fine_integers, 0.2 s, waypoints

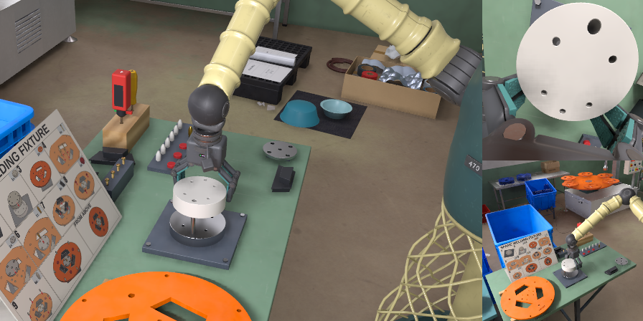R 755 -275 97, -5 -6 -100, 76 -65 0, 111. Base. Camera 1308 813 911, -44 -74 -51, -88 46 9
75458,-27493,9738,28229,12965,-1115,11090,0,0,0

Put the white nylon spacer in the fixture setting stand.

75340,-27548,8898,28243,12974,-1046,7192,-5,0,3
